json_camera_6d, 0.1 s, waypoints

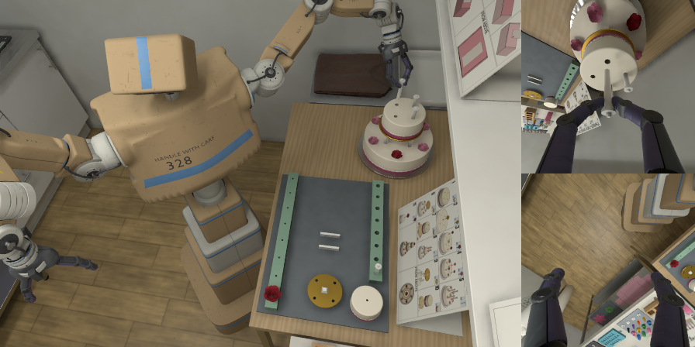R -461 252 916, 11 58 81, 87 -45 20, 126, tips 0 -74 146, 0 74 147. L 495 -318 1386, 33 86 39, 89 -42 19, 6, tips 0 12 146, 0 -11 146. Base. Camera 1322, -11 -58 -81
{"right": {"position": [-0.461, 0.252, 0.916], "rotation": [-0.481, -0.682, 0.552, 0.870, -0.448, 0.204], "gripper": 0.126, "thumb": [0.000, -0.074, 0.146], "index": [0.000, 0.074, 0.147]}, "left": {"position": [0.495, -0.318, 1.386], "rotation": [-0.329, -0.279, 0.902, 0.886, -0.422, 0.192], "gripper": 0.006, "thumb": [0.000, 0.012, 0.146], "index": [0.000, -0.011, 0.146]}, "base": [0.000, 0.000, 0.000]}

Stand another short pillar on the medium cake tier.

{"right": {"position": [-0.460, 0.252, 0.916], "rotation": [-0.480, -0.681, 0.552, 0.870, -0.449, 0.204], "gripper": 0.126, "thumb": [0.000, -0.074, 0.146], "index": [0.000, 0.074, 0.147]}, "left": {"position": [0.496, -0.316, 1.393], "rotation": [-0.324, -0.285, 0.902, 0.887, -0.424, 0.185], "gripper": 0.000, "thumb": [0.000, 0.002, 0.141], "index": [0.000, 0.005, 0.139]}, "base": [0.000, 0.000, -0.001]}
